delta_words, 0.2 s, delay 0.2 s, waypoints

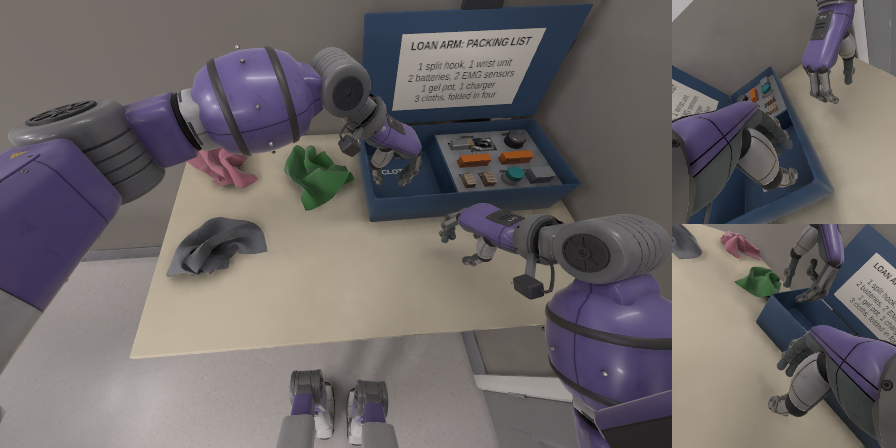R 235 444 203, 0 100 1, -43 0 90, 38, tips 15 20 125, 24 74 125, 6 73 126, -10 40 66. L 110 393 331, 1 100 0, -99 1 -15, 27, tips 15 -26 124, 24 -68 126, 6 -69 126, -10 -40 66. Base. Head 0 60. Camera 1287, 0 87 50, 100 0 0

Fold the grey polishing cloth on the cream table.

R right 0 ccw 1 open 1t500499500i500500501m500500500r500501499 L right 1 down 1 tipaway 0 close 1t500500500i500500500m500500500r500499499 B477565511 E499500
